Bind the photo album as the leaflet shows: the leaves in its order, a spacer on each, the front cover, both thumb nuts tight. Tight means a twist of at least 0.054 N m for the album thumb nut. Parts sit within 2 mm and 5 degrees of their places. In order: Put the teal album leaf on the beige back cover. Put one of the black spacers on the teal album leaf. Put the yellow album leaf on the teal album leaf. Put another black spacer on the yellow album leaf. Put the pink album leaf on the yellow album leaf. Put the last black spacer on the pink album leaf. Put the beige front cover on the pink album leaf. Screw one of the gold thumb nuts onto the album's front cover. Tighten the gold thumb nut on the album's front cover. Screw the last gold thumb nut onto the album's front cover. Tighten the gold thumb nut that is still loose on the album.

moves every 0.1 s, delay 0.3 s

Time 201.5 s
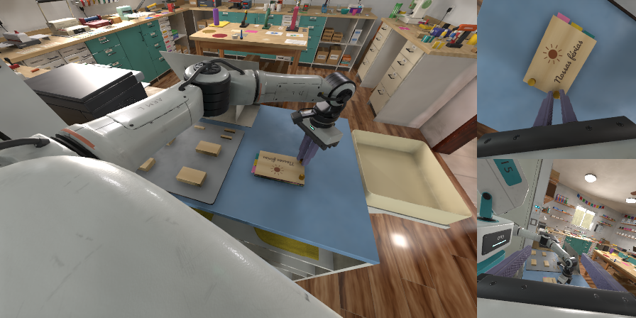C550 R594508274419507558556485581128e621559194 L559614342500600500465500594017e486540328 E534550

hold
hold
L500500500500500500514
L500500500500500500508
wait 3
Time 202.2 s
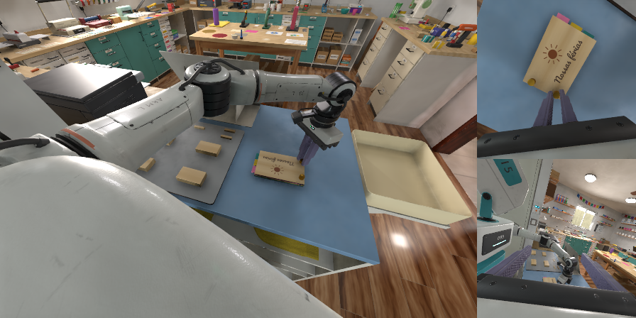C550 R594508274419507558556485581128e620559194 L559614342500600500465500594017e485540328 E534550

hold
L500500500500498500500
L500501500500480500500
L500502500500457500500
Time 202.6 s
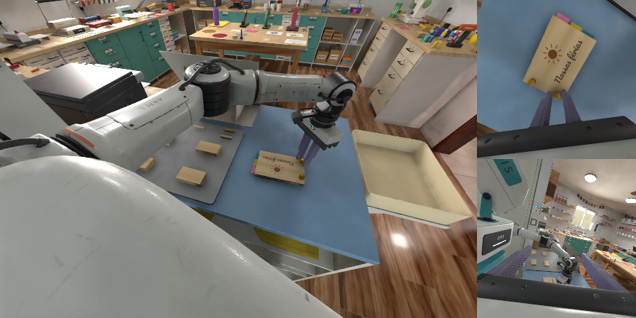C550 R594508274418507558556485581128e620559194 L559614342500600500465500594025e485540328 E534550

L500502500500445500500
L500501500500441500500
L500500500500441500500
L500499500500441500500
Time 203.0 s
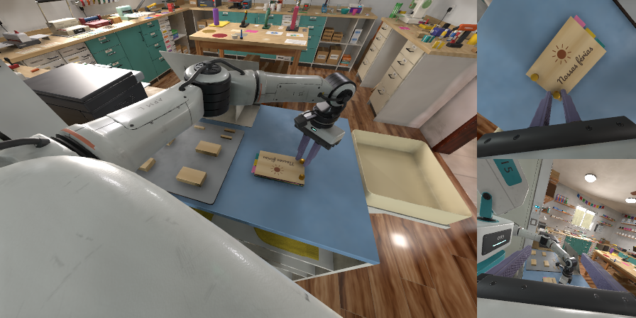C550 R594508274418507558556485581128e620559194 L559615342500600500429500571025e485540328 E534550

L500499500500441500500
L500499500500441500500
L500500500500440500500
L500500500500440500500
